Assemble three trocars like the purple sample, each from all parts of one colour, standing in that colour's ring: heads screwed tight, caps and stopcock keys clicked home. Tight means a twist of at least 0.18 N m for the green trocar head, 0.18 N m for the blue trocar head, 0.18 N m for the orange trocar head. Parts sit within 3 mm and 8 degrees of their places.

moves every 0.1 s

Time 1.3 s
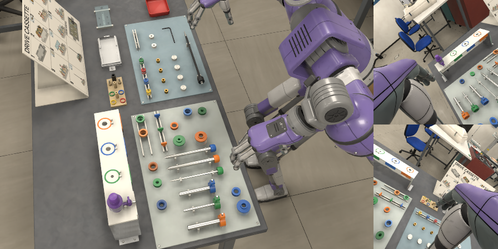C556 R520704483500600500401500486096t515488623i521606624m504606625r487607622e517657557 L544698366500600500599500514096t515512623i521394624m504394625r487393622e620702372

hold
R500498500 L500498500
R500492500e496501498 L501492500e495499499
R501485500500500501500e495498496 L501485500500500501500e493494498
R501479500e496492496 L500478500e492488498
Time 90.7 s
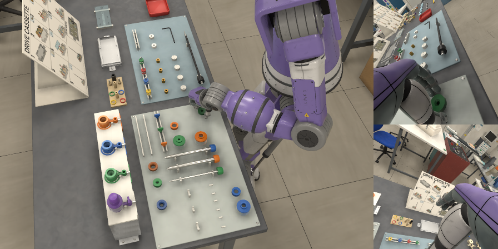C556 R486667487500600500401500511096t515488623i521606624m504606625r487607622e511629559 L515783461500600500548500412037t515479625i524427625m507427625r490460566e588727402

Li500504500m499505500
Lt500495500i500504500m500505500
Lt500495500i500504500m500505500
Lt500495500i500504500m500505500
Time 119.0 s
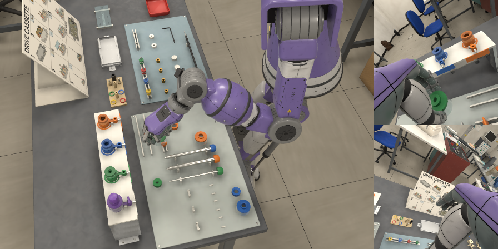C556 R486667487500600500401500511096t515488623i521606624m504606625r487607622e511630559 L480747409500600501585500553033t515477624i525429625m507429625r490457556e570733412

L477481477499456500500e446499507
L476482477499457500500e443495512
L474485475499456499500e441492517
L472487475499457499500e441487518
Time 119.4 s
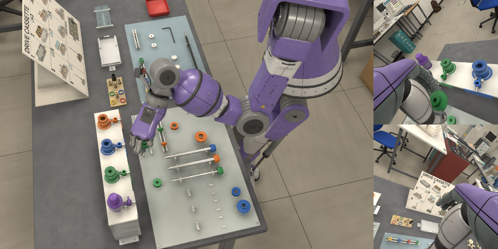C556 R486667487500600500401500511096t515488623i521606624m504606625r487607622e511629559 L472741400500600500545500589033t515477624i525429625m507429625r490457556e548731417

L469490473499457500500
L465494471499457500500e439474518
L462497469500462500500e441468514
L461501470500473500500
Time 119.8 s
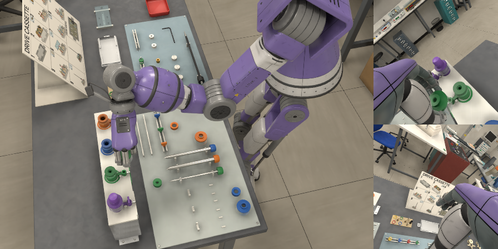C556 R486667487500600500401500511096t515488623i521606624m504606625r487607622e511629559 L456738387500600501483499599033t515477624i525429625m507429625r490457555e523722423

L467505474499484500500
L479509483
L489508491
L495505496
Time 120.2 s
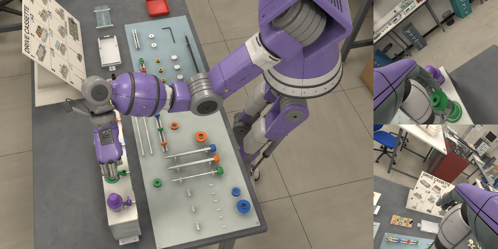C556 R486667487500600500401500511096t515488623i521606624m504606625r487607622e511629559 L449741380500600500474500597033t515477624i525429625m507429625r490457555e513713421

L498501499
Lt503479494i498511497
hold
L500500500
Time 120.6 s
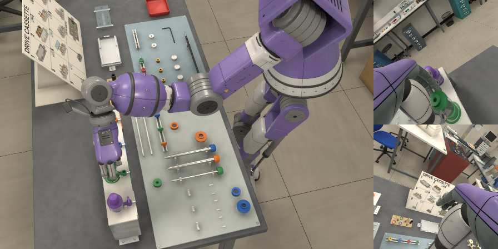C556 R486667487500600500401500511096t515488623i521606624m504606625r487607622e511629559 L448741380500600500474500597033t515477624i524430625m507429625r490457555e513713421

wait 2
L499500501
L499501501
L499502501
L500505501
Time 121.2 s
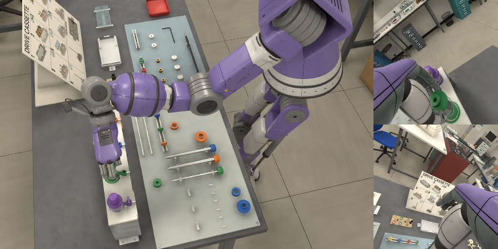C556 R486667487500600500401500511096t515488623i521606624m504606625r487607622e511629559 L448741381500600500475500597033t515477624i524430625m507429625r490457555e513713421

L500511500
L500515500
L500513500
L500508501
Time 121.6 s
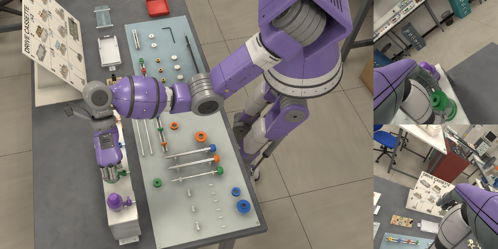C556 R486667487500600500401500511096t515488623i521606624m504606625r487607622e511629559 L448746381500600500474500597033t515477624i524430625m507429625r490457555e514714422

L500503500
hold
hold
hold
hold
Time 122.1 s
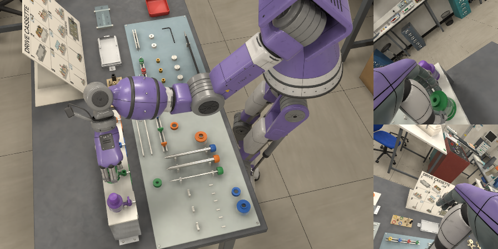C556 R486667487500600500401500511096t515488623i521606624m504606625r487607622e511629559 L448747381500600500475500597033t515477624i524430625m506429625r490457555e514714422

L500501500500522500500
L500501500500545500500
L501501500500558500500e546528474
L500501499500558500500
